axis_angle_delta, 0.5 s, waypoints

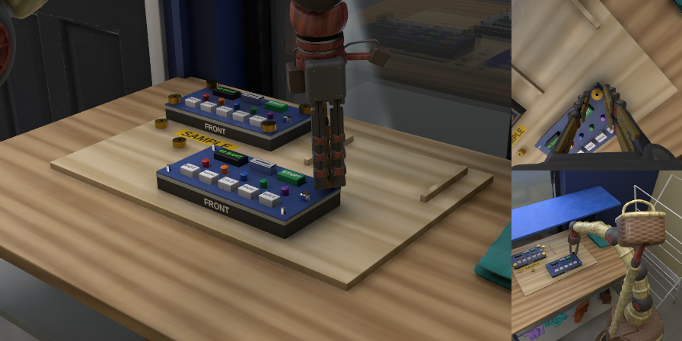R 674 267 77, 7 2 -100, -47 -88 -5, 30. Base. Camera -6 -603 589, 49 76 -42, 83 -55 -3

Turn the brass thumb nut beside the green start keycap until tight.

position: 0.1 0.0 0.0; rotation: -0.07 -0.02 1.00 36.4; gripper: 1.6
base: 0.0 0.0 0.0
